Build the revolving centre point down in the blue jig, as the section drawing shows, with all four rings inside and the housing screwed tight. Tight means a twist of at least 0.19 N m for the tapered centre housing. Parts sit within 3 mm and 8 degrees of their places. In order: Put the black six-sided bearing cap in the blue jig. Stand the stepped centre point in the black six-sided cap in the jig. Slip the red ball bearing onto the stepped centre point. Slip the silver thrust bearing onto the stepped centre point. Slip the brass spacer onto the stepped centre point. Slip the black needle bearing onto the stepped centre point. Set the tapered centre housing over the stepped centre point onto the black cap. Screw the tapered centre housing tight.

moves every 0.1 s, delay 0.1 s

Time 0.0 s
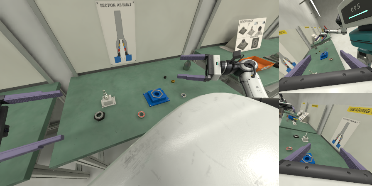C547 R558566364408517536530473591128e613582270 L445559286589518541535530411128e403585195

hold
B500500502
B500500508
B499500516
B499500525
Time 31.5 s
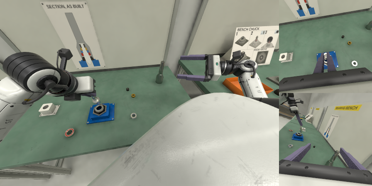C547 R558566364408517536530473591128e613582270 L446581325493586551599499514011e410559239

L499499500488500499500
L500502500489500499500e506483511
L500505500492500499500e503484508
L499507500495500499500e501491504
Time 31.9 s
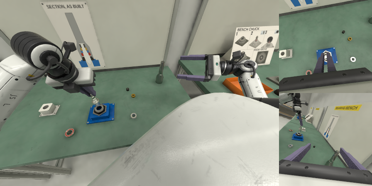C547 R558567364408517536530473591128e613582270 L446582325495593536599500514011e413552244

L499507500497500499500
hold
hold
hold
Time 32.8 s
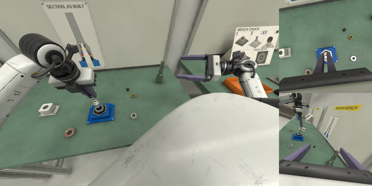C547 R558566364408517536530473591128e613582270 L445585326496594533599500514011e413552244

L500504500
L501505500
L501505500
L500505499
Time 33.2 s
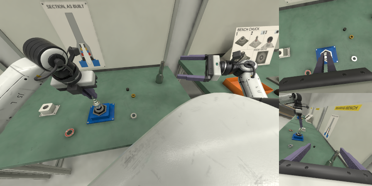C547 R558566364408517536530473591128e613582270 L446587326496594533599499514011e413553244

L500505499
L500505500
L500504500
L500504500
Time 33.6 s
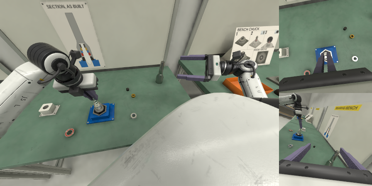C547 R558567364408517536530473591128e613582270 L446590326496594533599499514011e413554243

L500505500
L500505500
L500505500
L500505499
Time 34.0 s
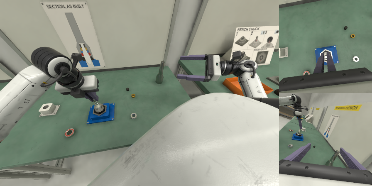C547 R558567364408517536530473591128e613582270 L446592326496594533599500514011e413555243

L500505499
L500505499
L500505500
L500504500
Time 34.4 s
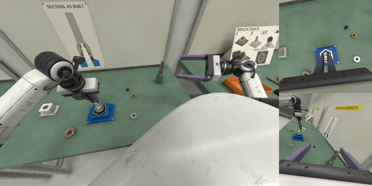C547 R558567364408517536530473591128e613582270 L446595326496594533599500514011e413557242

L500504500
hold
L500501499
hold
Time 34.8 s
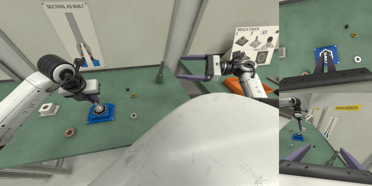C547 R558567364408517536530473591128e613582270 L446596326496594533599499514011e413557242

hold
L500500500499500500540
L500500500499500500540
L500500500500500500540
